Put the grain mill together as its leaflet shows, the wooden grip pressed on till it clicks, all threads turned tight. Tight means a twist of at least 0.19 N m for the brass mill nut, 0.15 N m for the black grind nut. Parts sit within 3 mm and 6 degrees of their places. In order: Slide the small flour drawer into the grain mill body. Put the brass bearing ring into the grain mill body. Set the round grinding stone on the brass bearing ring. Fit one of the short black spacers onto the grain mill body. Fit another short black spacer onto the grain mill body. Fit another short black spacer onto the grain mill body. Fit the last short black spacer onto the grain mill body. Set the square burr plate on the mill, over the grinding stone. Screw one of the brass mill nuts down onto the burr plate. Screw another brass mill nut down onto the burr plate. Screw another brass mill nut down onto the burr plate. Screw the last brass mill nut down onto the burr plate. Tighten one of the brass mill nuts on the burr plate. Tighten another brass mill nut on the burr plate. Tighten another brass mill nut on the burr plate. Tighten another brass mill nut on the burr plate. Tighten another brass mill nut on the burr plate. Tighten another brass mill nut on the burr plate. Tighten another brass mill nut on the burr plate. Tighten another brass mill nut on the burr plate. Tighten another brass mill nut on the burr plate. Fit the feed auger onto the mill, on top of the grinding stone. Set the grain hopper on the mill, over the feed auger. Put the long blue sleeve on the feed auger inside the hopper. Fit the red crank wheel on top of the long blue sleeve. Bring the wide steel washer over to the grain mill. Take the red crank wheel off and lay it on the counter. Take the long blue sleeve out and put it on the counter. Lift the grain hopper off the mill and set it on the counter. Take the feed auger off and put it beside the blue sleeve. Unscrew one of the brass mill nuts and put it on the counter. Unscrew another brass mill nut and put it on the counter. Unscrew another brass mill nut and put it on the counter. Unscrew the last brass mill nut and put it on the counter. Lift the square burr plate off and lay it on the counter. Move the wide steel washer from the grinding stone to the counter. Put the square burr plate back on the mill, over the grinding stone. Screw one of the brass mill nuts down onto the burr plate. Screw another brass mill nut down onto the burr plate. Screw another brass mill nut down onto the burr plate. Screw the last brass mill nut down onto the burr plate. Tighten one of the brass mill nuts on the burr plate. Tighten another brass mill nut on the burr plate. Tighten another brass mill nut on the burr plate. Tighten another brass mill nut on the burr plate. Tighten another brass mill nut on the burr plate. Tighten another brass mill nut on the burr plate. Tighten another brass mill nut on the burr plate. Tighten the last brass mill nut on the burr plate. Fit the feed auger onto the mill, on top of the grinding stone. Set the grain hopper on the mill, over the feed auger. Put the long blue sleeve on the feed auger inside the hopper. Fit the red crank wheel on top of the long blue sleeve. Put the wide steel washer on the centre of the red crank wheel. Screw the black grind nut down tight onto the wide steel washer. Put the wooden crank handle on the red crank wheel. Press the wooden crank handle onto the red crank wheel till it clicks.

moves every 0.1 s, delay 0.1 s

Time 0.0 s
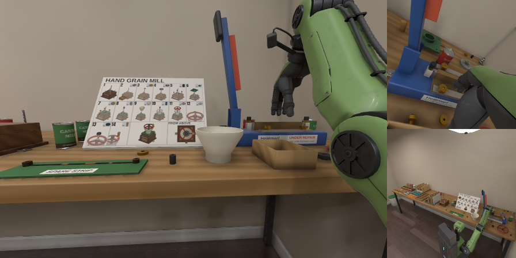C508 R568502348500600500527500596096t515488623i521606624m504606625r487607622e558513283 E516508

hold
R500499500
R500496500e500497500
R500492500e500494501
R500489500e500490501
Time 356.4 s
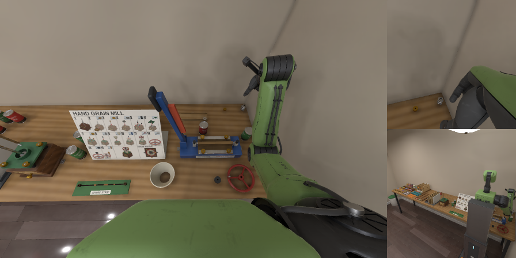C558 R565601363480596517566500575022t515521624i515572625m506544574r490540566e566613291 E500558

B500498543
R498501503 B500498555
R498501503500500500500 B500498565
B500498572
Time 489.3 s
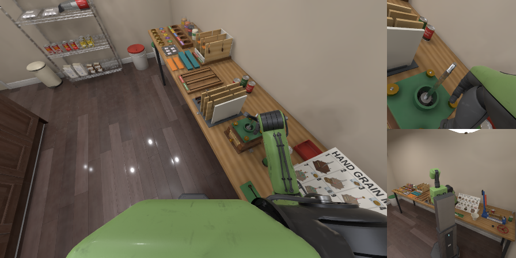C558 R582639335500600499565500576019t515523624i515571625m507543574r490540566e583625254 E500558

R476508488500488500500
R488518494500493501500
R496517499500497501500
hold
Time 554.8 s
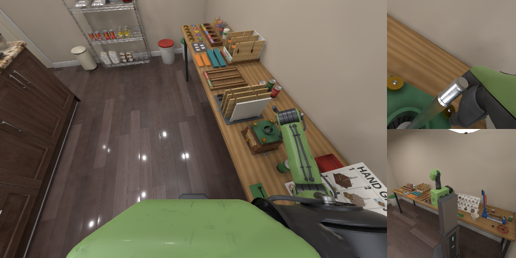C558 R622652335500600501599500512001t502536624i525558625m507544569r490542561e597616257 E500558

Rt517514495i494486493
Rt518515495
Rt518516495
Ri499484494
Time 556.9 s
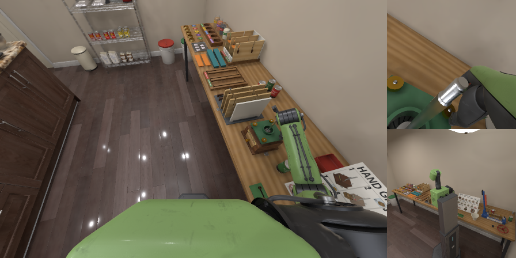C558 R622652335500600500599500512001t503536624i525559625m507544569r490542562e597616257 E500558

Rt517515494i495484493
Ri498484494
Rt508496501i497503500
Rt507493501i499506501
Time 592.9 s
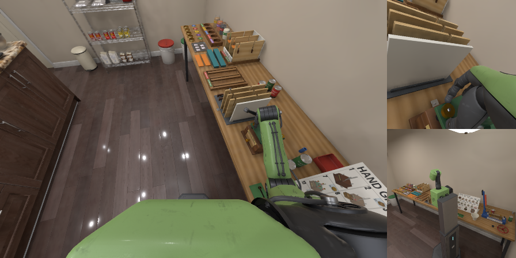C558 R591652354500600500564500577009t502530624i529563625m507545567r490542560e580624264 E500558

Rt510514498i494486496r500500501
Rt513516497i491483494
Rt515510498i493487495
hold
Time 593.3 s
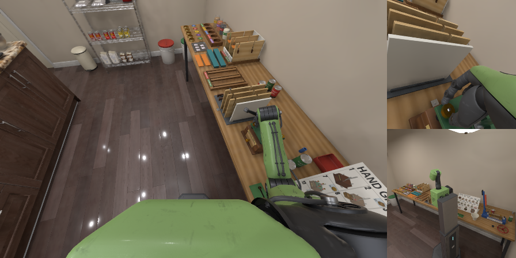C558 R591652354500600500564500577000t503536624i528558625m507545568r490542561e580624264 E500558

Rt515511497i494487494r500499501
Rt515513496i493486494m500500501
Rt515514495i493486493
Ri494485493
Rt516516494i495484493
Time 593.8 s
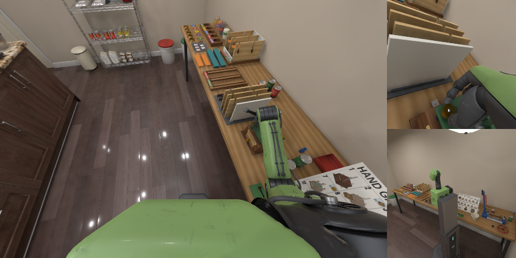C558 R591652354500600500563500577003t505534624i524560625m507545569r490541562e580624263 E500558

hold
hold
Rt511497501i497502500
Rt509493501i498505500
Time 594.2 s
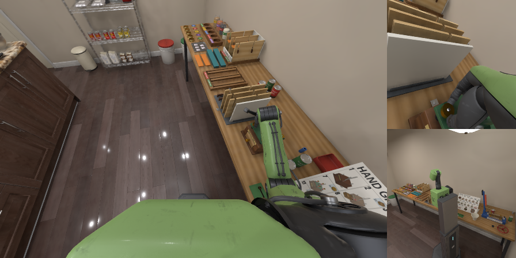C558 R591653354500600500563500577005t508533623i517562625m507545569r490541562e579624264 E500558

Rt507493501i498505500
Rt500497500i503503500
Rt490501500i509499500
Rt485505500i514495500
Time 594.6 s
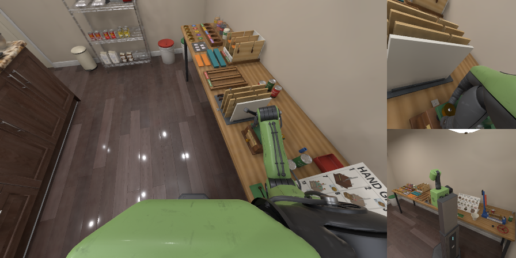C558 R591652354500600500563500577015t516526624i516567625m507545569r490541562e580624263 E500558

Rt486507500i512493500
Rt495509499i505492499
Rt506513499i496488497
Rt513516497i492483494
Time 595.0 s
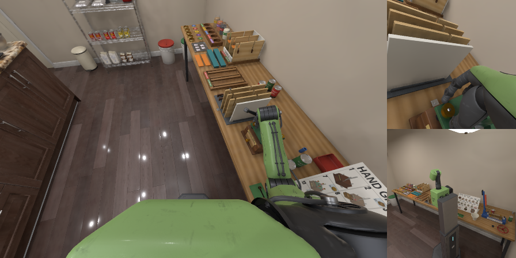C558 R591652354500600500564500577005t500533624i530560625m507545569r490541562e580624264 E500558

Rt516511498i493487495
hold
Ri493487495
Rt514512496i493486494
Rt515513495
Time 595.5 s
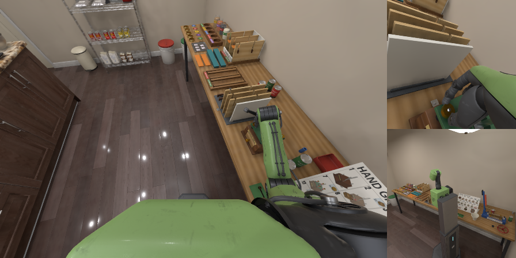C558 R591652354500600500563500577002t504535624i527558625m507545569r490541562e580624264 E500558

Rt515515494i494485493
Rt516516494
Ri495484493
hold
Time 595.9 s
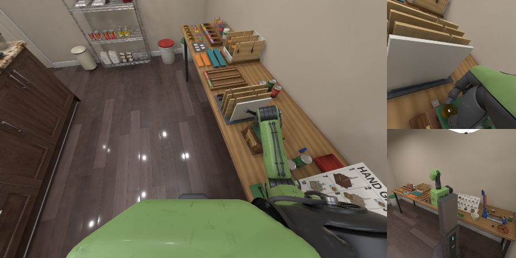C558 R591652354500600500563500578005t504533623i521561625m507545569r490541562e579624263 E500558

Rt512516496i500483494
Rt509508498i502490497
Rt508497500i500501499
Rt508492501i498506500
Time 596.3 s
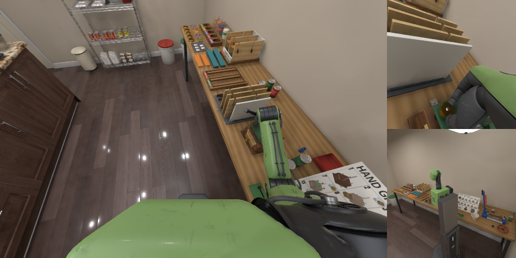C558 R591653354500600500563500577005t509533623i516562625m507545569r490541562e579624264 E500558

Ri499505500
Rt503497500
Rt500499500
Rt499500500i501500500
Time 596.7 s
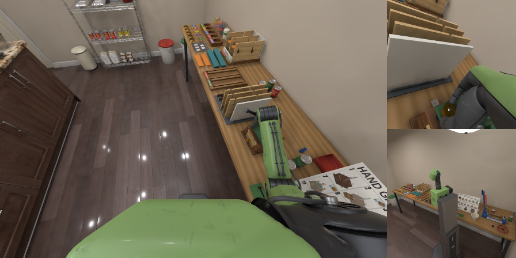C558 R591652354500600500563500577015t516526624i515567625m507545569r490541562e580624263 E500558

Rt500500501i500499500
R500500499t499500500i499500500m500500502r500500502
Rt499500500i499501500m499500502r500499504
Rt499499500i500502500m499500502
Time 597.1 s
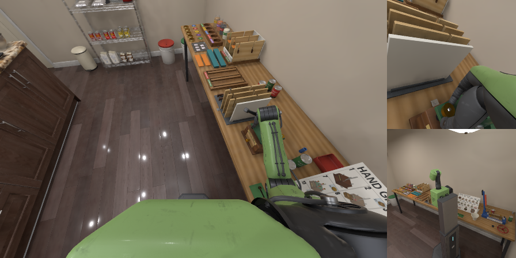C558 R591652354500600500564500577016t516526624i515567625m507545570r490541563e580624263 E500558

R500499501t499497500i500503500m499500502r500500502
Rm500500502
R500498500t500498500
R500497500m500499501
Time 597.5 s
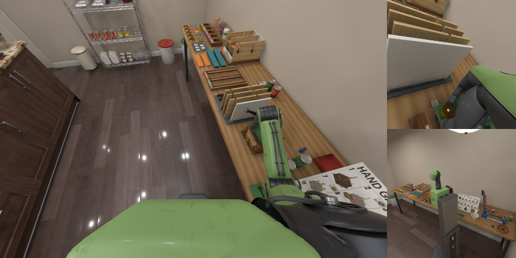C558 R591652354500600500564500577020t515523624i515570625m506545573r490540566e580624264 E500558

R500489500500502500500m500499501
R499479499500503500500
R494473489500503500500m500499501
R488472476500503500500
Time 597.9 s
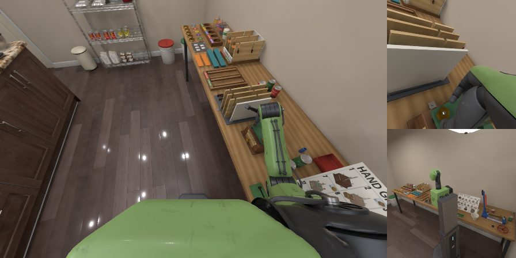C558 R591646354500600500566500575019t515523624i515571625m506544574r490540566e580623265 E500558

R483476465
R481481460
R482486461
R484489466
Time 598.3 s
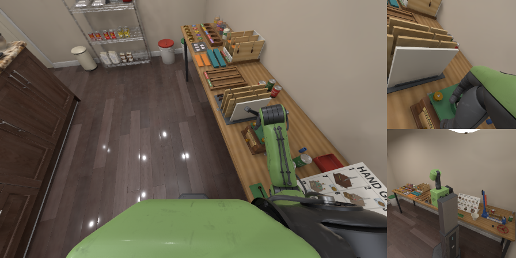C558 R584637339500600501567499574019t515523624i515571625m506543574r490540566e582625259 E500558

R489494477
R495498490
hold
hold
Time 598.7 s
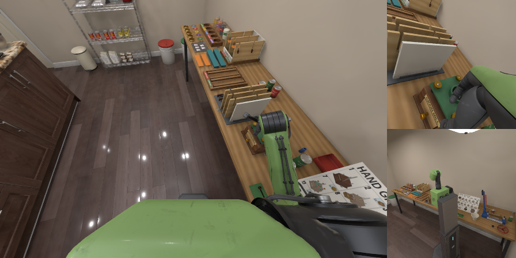C558 R581634331500600500567500574019t515523624i515571625m506543574r490540566e583626253 E500558

hold
hold
B499500500
B494500501
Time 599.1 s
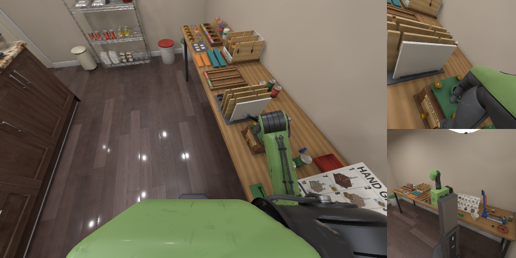C558 R581634331500600500567500574019t515523624i515571625m506543574r490540566e583626253 E500558

B486500503
B477500506
B468500508
B459500510
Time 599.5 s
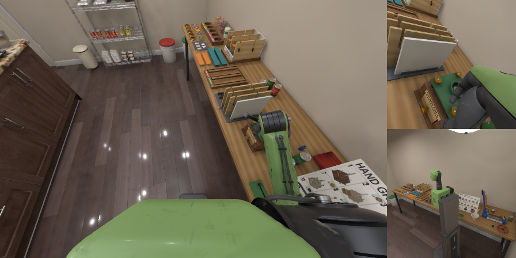C558 R581634331500600500567500574019t515523624i515571625m506543574r490540566e583626252 E500558

B452499512
B446499514
B440499514
B435499514
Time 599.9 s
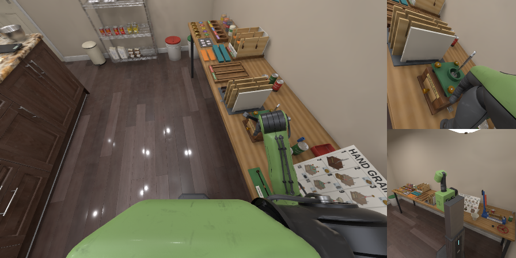C558 R581634331500600500567500574019t515523624i515571625m506543574r490540566e583626253 E500558

B432499517
B429499517
B427499517
B427499517
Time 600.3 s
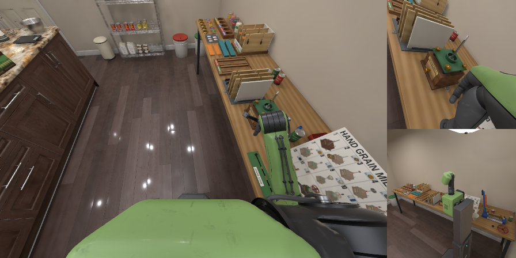C558 R581634331500600500567500574019t515523624i515571625m506543574r490540566e583626256 E500558

B429499517
B431499517
B434499516
B439499515
